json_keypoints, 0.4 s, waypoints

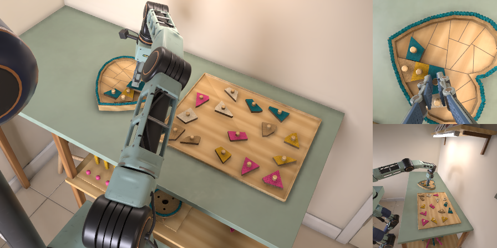R 596 372 64, -14 23 -96, 85 53 0, 12. Base. Camera -196 -251 974, 58 30 -75, 50 -87 4
{"arm": {"points": [613.8, 345.1, 179.8, 582.8, 363.8, 64.2, 610.1, 380.9, 64.2]}, "base": [0.0, 0.0, 0.000]}

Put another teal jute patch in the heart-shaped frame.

{"arm": {"points": [613.9, 344.8, 170.5, 588.1, 366.8, 54.9, 605.1, 377.4, 54.9]}}
